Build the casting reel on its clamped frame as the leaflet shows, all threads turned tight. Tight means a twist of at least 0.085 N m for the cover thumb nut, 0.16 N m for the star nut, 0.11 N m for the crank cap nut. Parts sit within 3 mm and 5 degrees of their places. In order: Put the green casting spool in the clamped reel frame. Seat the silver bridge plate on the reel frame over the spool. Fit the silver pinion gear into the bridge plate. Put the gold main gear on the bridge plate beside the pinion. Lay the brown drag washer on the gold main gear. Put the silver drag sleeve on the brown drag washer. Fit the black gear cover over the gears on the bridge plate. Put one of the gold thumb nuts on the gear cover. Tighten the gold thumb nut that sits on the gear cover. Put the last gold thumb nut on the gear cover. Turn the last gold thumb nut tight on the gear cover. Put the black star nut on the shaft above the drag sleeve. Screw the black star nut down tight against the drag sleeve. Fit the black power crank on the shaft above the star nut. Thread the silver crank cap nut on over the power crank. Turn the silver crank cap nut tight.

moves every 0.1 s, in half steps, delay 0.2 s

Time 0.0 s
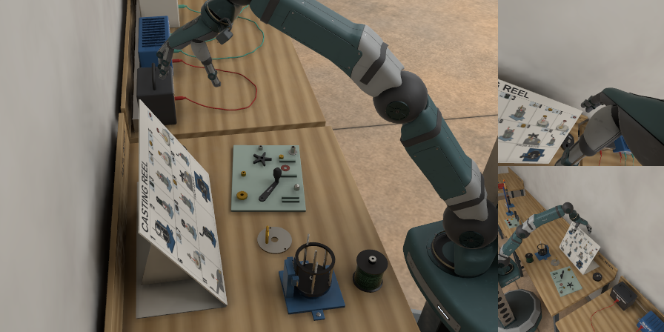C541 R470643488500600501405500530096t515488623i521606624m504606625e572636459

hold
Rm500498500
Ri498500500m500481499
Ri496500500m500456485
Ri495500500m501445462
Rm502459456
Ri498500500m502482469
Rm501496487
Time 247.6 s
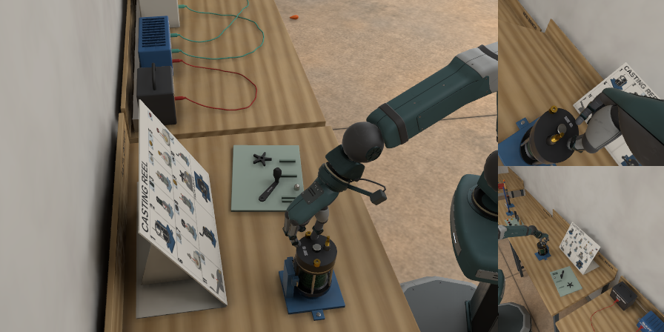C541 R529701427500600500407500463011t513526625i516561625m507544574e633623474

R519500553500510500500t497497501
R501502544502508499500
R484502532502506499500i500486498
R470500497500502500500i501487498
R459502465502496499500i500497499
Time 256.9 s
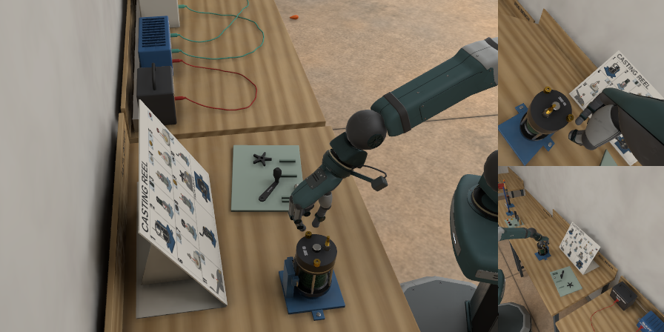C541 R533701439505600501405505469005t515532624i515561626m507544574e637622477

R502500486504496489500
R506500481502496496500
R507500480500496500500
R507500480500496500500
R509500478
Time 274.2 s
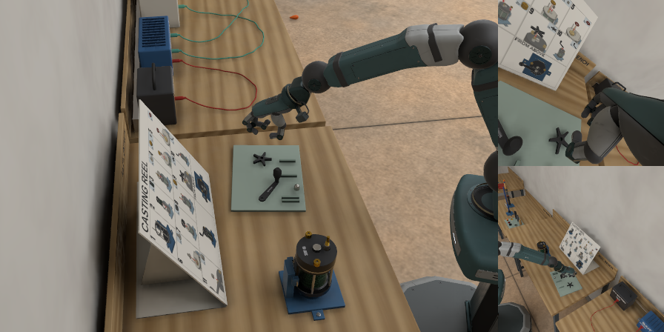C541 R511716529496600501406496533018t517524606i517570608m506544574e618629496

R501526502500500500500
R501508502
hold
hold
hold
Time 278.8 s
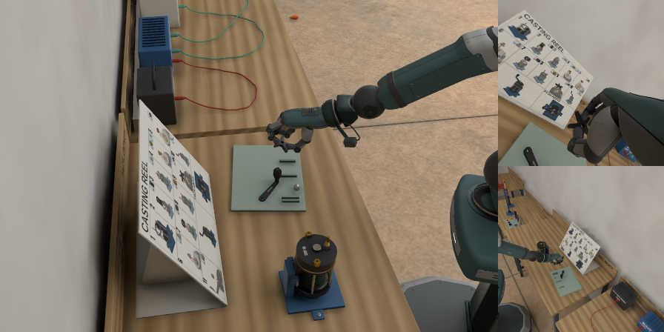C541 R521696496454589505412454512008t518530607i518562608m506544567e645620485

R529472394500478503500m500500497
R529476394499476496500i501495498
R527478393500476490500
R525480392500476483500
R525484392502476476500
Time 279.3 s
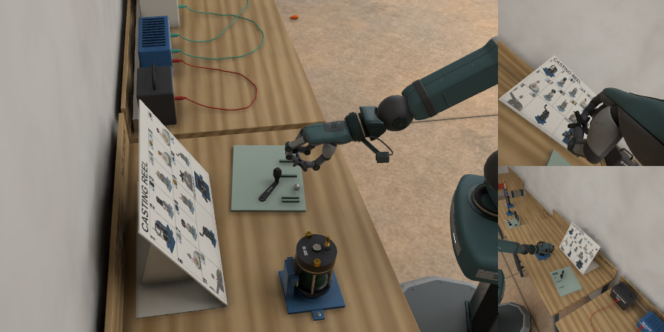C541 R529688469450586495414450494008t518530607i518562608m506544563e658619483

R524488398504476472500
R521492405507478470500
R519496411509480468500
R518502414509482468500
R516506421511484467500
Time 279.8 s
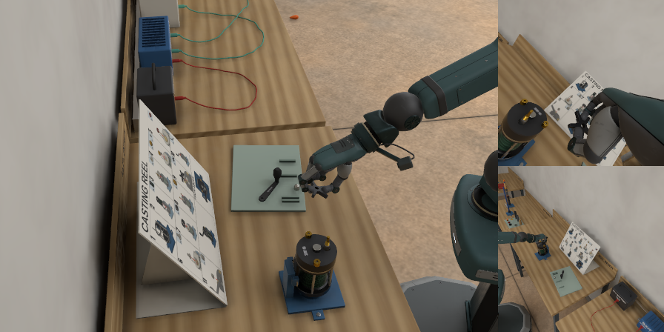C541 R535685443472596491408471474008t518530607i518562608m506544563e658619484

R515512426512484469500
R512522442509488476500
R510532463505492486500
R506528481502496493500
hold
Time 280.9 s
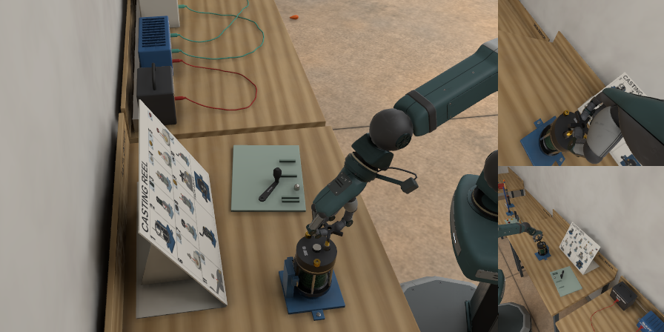C541 R541692424500600499409500459008t518530607i518562608m506544563e643620477

R501516502501496504500
R501516502501496504500
R501516502
R500518500
R500520500
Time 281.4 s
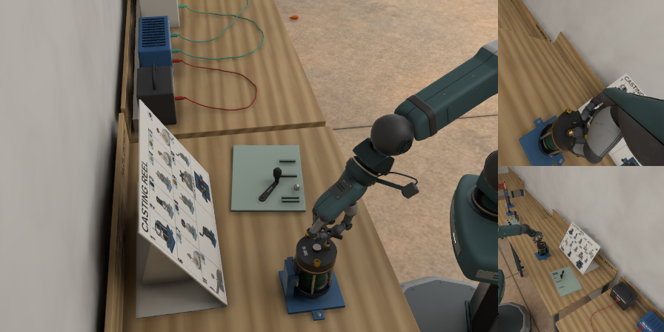C541 R541695425497600500410497456008t518530607i518562608m506544563e644620477

R500518500
R500512500
R500510500
R500510500
R500510500
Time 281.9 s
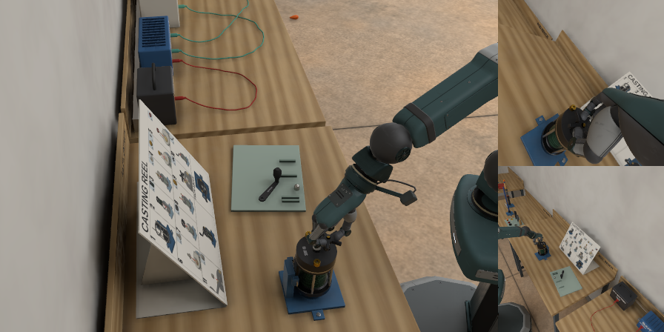C541 R541700425497600500410497456008t518530607i518562608m506544563e642621477

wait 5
Rt500501499i501497498
Rt501500500i500499500
Rt500498500i500502500
Rt499495501i499504500
Rt499493500i499508499m500499503
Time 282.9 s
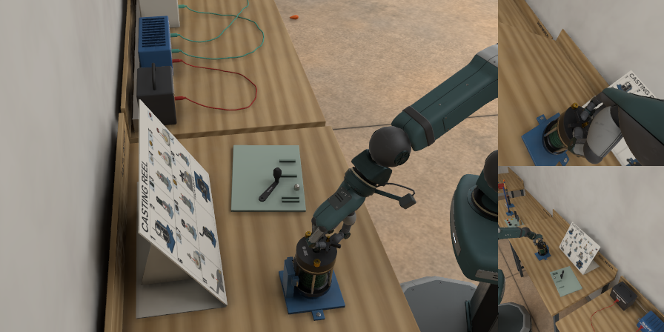C541 R541702425497600500410497456008t518530607i518563608m506544563e642621477

Rt499494500m500500506
Rt500498499i500503499m500499507
Rm500500506
R500492500i500499500m500500505
R500482500t500501500
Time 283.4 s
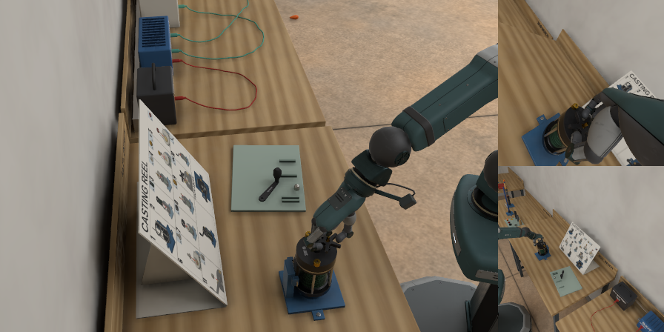C541 R541702424497600500410497456019t517523607i517570607m506543570e642621477

R501472502m500500502
R501466502
R500472500m500500501
R500488500
hold
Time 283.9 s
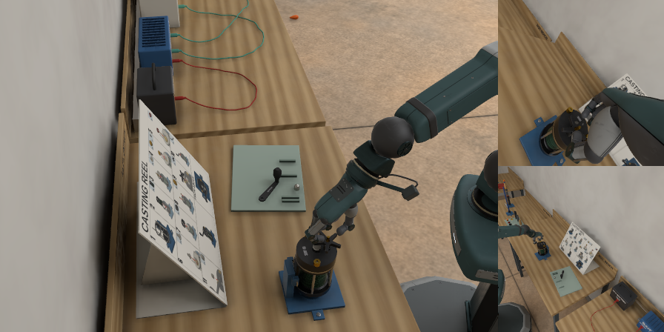C541 R541696425497600500410497456017t517524606i517569607m506543574e644620477

hold
Rt500499501i499501502
Rt501494509i498508511
Rt502482517i498522517
Rt499474516i499529513
Rt498471507i501523505
hold
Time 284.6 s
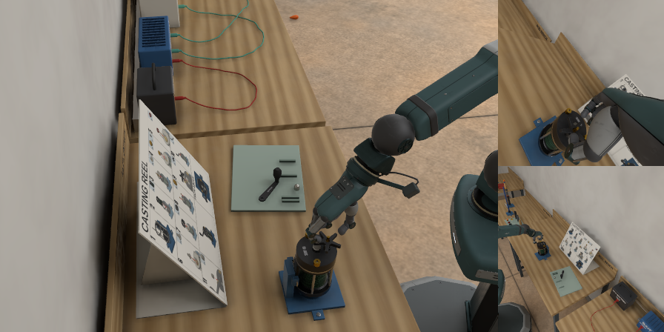C541 R541695425497600500410497456029t518517616i515580620m506544574e644620478

Rt499491499i501506499
Rt499496499i500503499
hold
hold
R501502502t500506501i500495501
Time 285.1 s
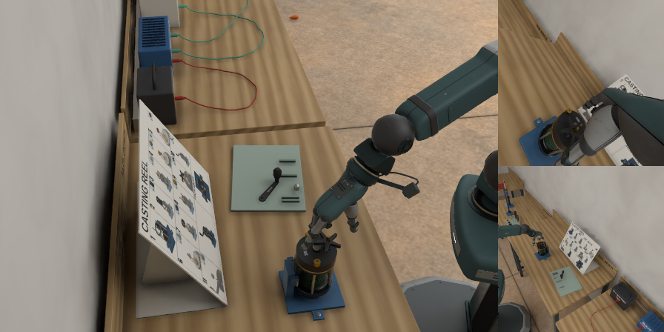C541 R541695425497600500410497456071t516488623i516605624m506544574e644620478

R504504502t500516502i500482502
R506504501t500515501
R506504501500500497500t500512500i500487500
R506504501t500508500i500496500
R506504501t500505500i500497500
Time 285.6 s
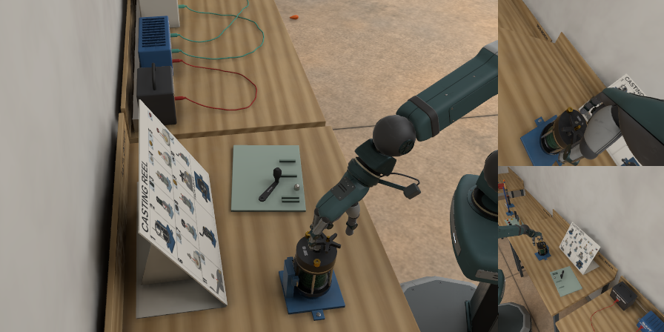C541 R542696425497600500410497456048t515503625i516588626m506544574e644620478

R506504501t500505500i500496500m500500499
R506504501t500501500i500499500m499500500
R506504501t500503500i500497500m500500499
R506504501500500497500t500499500i500501500m500500501
R506504501
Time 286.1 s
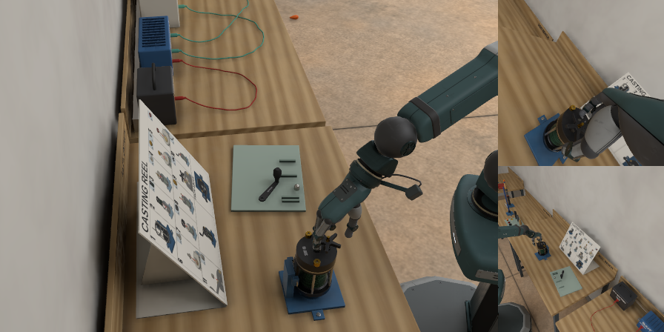C541 R543697425498600500410498456039t515510625i516584625m506544574e645620478

R506504501
R506504501
R504504505499502498500
R495504524499506498500
R491502542500510500500
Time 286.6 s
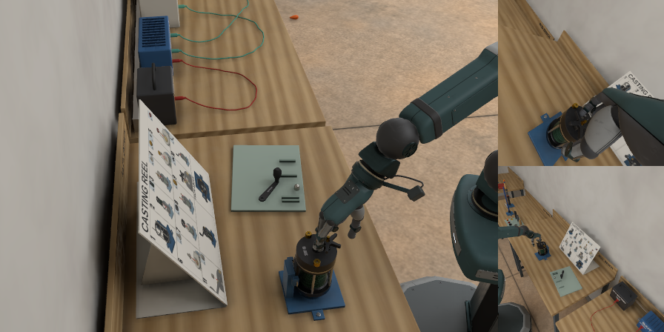C541 R545698425499600500410499456040t515509625i516584625m506544575e645620478

R502500543500508500500i499500500
R519500536500506500500
R531500525
R535500514502498499500i499497500
R536500498502496499500
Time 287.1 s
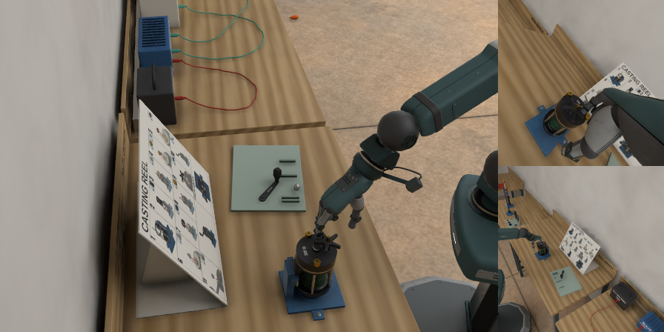C541 R546698434500600499407499462041t515509625i515587625m506544575e649620480

R535500487500494500500i500495500
R527498475500492500500
R515498466500490500500i501496500
R501500462500492500500
R490500463500494500500
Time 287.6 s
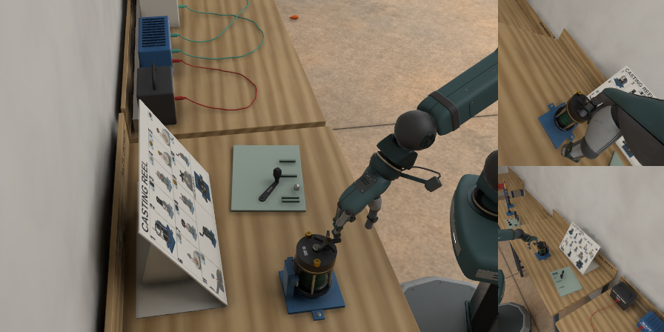C541 R555698431500600500410499457039t515509625i514583625m506544575e656619483

R478500467i501501500
R469502475i501503500
R464502489i501504500
R463500500500504500500i501505500
R466498515500506500500i500505500
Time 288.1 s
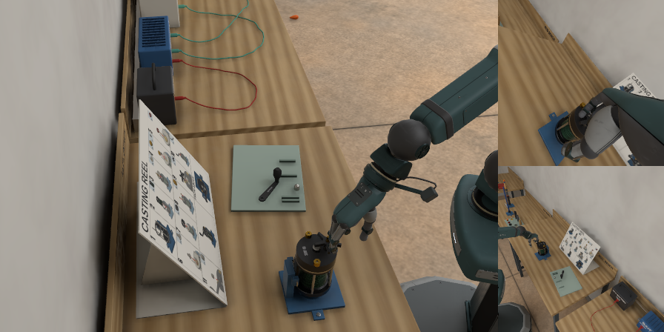C541 R550698424500600500411500454038t515509625i516580625m506544575e649620480

R475500526500508500500i499505500
R486500535500508500500
R496500538500508500500
R510500537500506500500
R519500533500506500500i499500500
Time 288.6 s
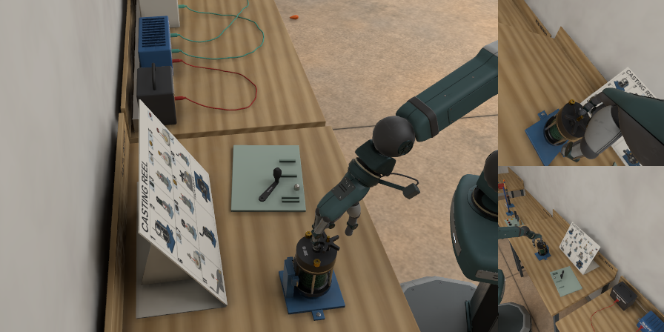C541 R543698429500600500409500459041t515509625i516586625m506544575e645620478

R514500522i498498500
R504500509
Ri499496501
Ri500495501
R504500502i500495500
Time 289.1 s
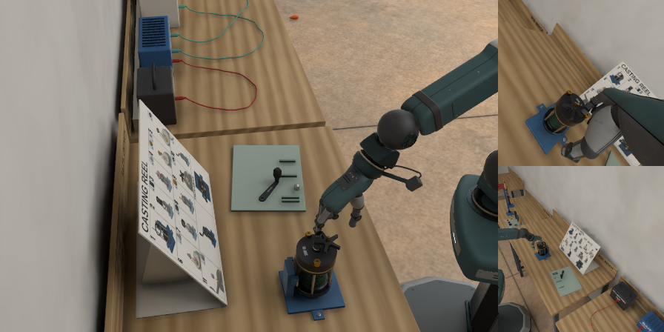C541 R546699434500600500407500462042t515509625i514588625m506544575e649620481

R518500504i501495500
R531500505500498500500
R538498497500496500500i501496500
R535500487500492500500
R525500474500492500500
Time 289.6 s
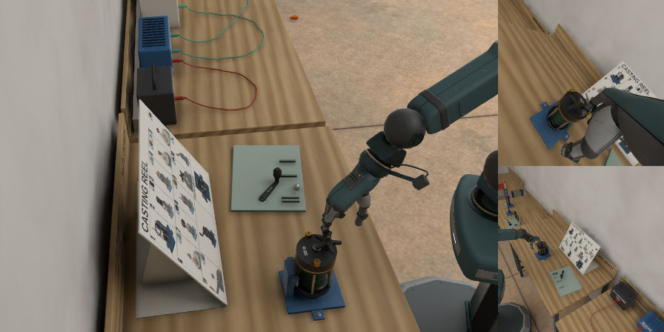C541 R549698435500600500408500462041t515509625i515585626m506544575e652619482

R515498466500492500500
R501500462500492500500
R490500463500492500500
R479500468i501502500
R469500475i501503500
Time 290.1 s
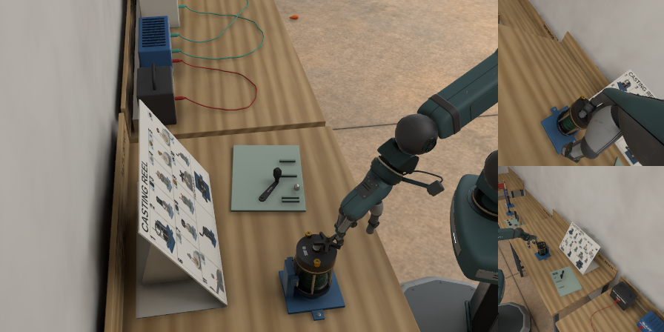C541 R554698427500600500411500455038t515509625i515580625m506544575e654619482

R463502487500502500500i501505500
R463500500500504500500
R468500514500506500500i500506500
R475500526500508500500i499505500
R485500534498508501500
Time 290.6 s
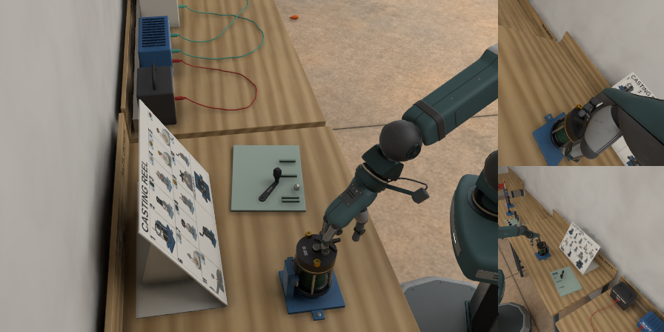C541 R546698424500600500411500455039t515509625i516582626m506544575e646620478

R496500538498508501500i498503499
R510498537500506500500
R521500535500504500500
R531500525i499498500
R538500514i499496500
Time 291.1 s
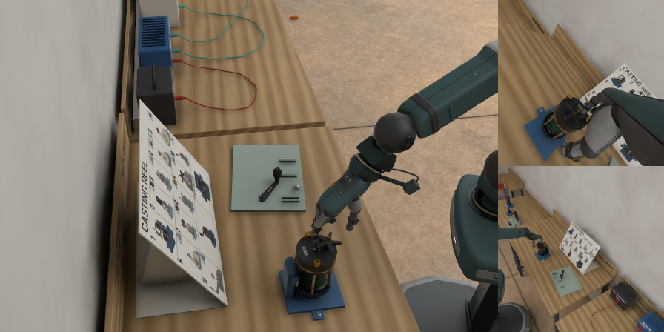C541 R545698432500600500408500461042t515509625i515589625m506544575e647620479

R537498500502496499500i500495501
R533498488502494499500i500494501
R525500477500492500500i501493501
R516500468500490500500
R504500462500492500500i502496500
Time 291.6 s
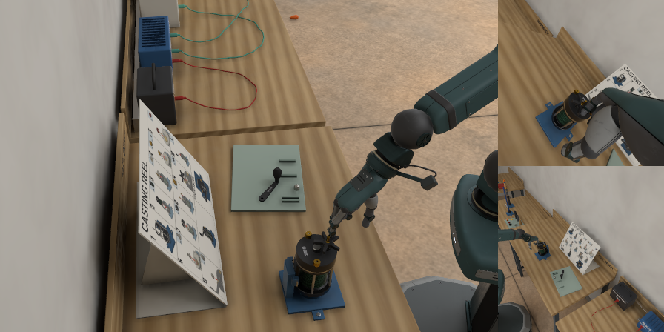C541 R553698433500600500409500459041t515509625i514586625m506544575e655619483

R490500460500494500500
R478500467500496500500i501501500
R469500475i501503500
R465500486500502500500i500504500
R463500500500504500500i500505500
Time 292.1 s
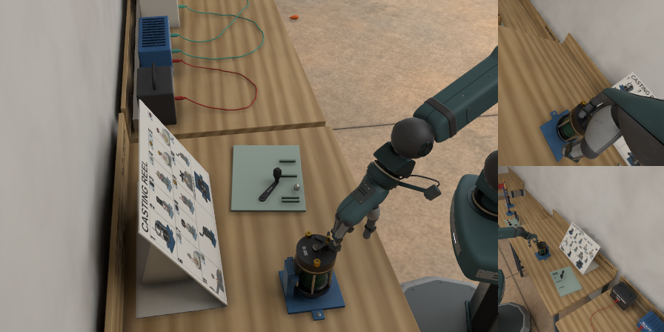C541 R551698425500600500411500454037t515509625i515579625m506544575e651619481

R466500515500506500500i499506500
R475500523500508500500i499505500
R488500524i499505500
R495500521498504501500
R496500518i498505500
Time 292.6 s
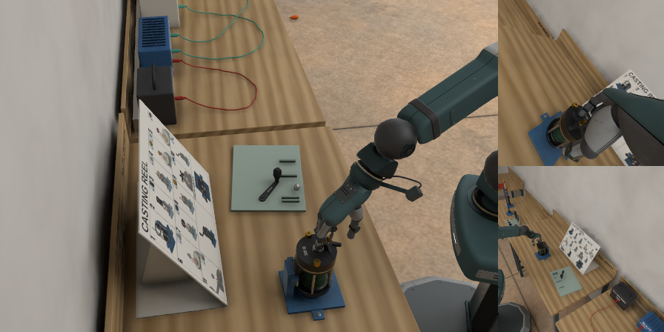C541 R544698425501600500410500457039t515509625i517582626m506544575e645620478

R496500515500502500500
hold
Ri496503499
Ri495503499
Ri494502499
hold
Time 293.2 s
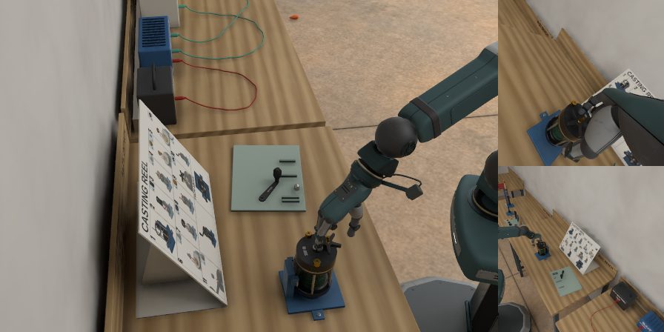C541 R544698427500600500409500458041t515509625i519585626m506544575e645620478

R494500515i494502499
R493500518500504500500i494501499
Ri493501499
hold
Ri493500499
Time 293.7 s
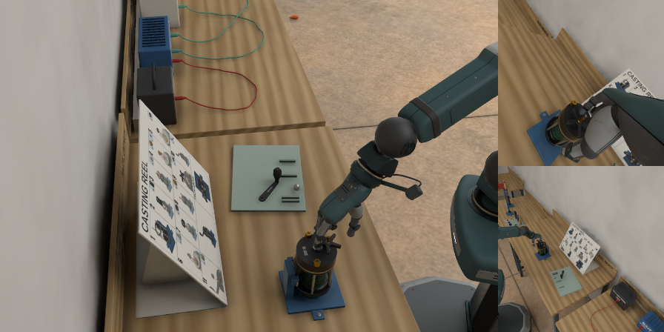C541 R544698427500600500409500458041t515509625i517586625m506544575e645620478

Ri493500499
hold
Ri493499499
hold
hold
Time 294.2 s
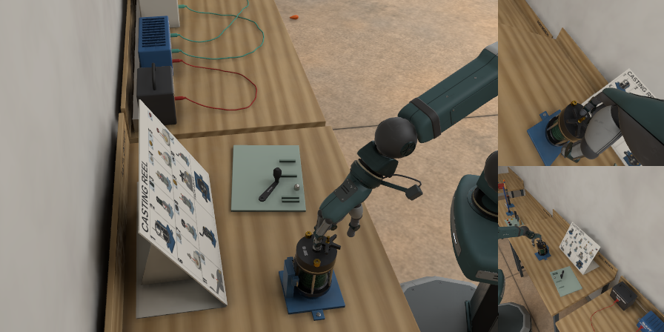C541 R544698427500600500409500458041t515509625i515585625m506544575e645620478

R495496504498502501500t500506500i498494500
R495490494498500501500t500511500i500494500
R495468496499500498500i502494501
R494450509500504497500t500502500i502494501
R488450541501514492500t500502500i501495500
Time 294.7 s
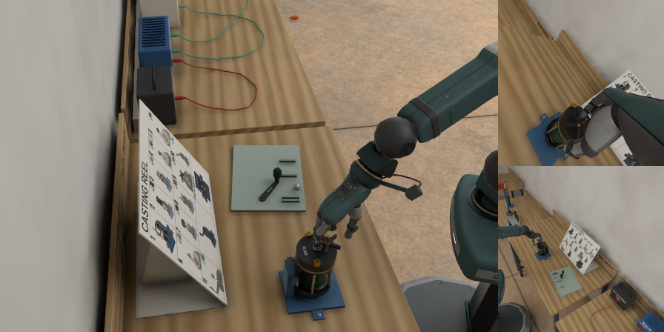C541 R544697425500600500410500457031t515516625i513580625m506544575e645620478

R478462571501524484500t500502499i501496499m500500499
R472476586500530480500t500502500i500498500
R471488591502532479500t500502500i500495500
R472496593500532480500t500499500i499500500
R470500594500534480500i500501500m500500501
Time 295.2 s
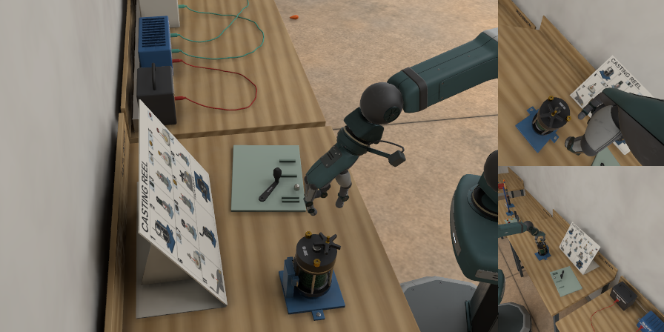C541 R539686440512599499404511475024t515520624i515575625m506544574e644620479

R469504595500534480500t500499500i500502500
R470508597500532480500
R471512596499532478500
R471514596497532480500
R471520596499532481500
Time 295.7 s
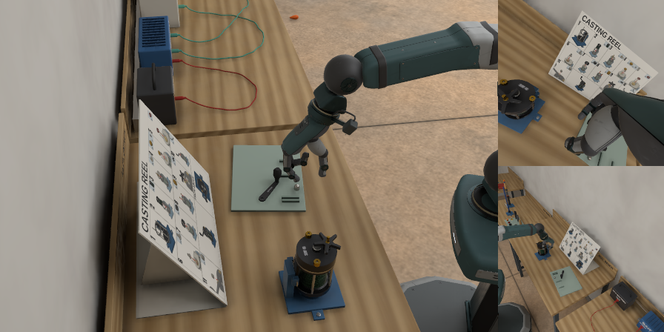C541 R532687464530595492405530505025t515519624i515574625m506544575e634622480

R473524597499532481500
R473528597497532480500
R473534595497532480500
R473544595496530481500
R475554593497530482500
